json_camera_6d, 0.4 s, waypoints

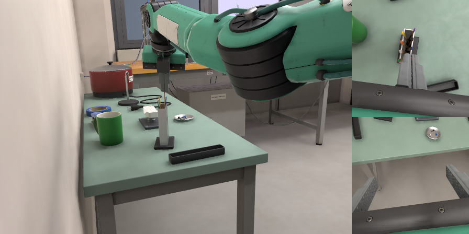R 385 -240 940, -73 65 22, -20 -50 84, 110. L -32 -88 809, -2 73 69, 100 5 -2, 0. Camera 318, -5 -96 -27
{"right": {"position": [0.385, -0.240, 0.940], "rotation": [-0.655, -0.570, -0.496, -0.199, -0.504, 0.841], "gripper": 0.110}, "left": {"position": [-0.032, -0.088, 0.809], "rotation": [0.046, -0.686, 0.726, 0.999, 0.045, -0.021], "gripper": 0.000}}

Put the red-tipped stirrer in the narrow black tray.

{"right": {"position": [0.385, -0.240, 0.940], "rotation": [-0.655, -0.569, -0.497, -0.199, -0.505, 0.840], "gripper": 0.110}, "left": {"position": [-0.031, -0.177, 0.778], "rotation": [0.042, -0.694, 0.719, 0.999, 0.041, -0.019], "gripper": 0.000}}
